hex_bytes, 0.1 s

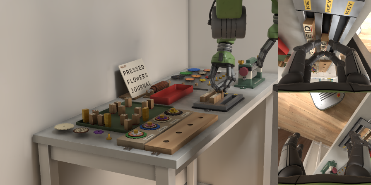R 516 321 1711, 0 100 0, -100 0 5, 126, tips 18 -74 147, 18 74 147, -18 74 147, -18 -74 147. L 311 436 1811, -17 92 -34, 90 0 -43, 15, tips 18 16 146, 18 -15 146, -18 -6 146, -18 5 146. Base. Camera 497, -1 24 97, 100 3 0

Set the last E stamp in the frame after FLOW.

8048037FE8008008000008008008008008008008008008008008008007F9805826800800800FE3800800800800800800800800800800800800800800800
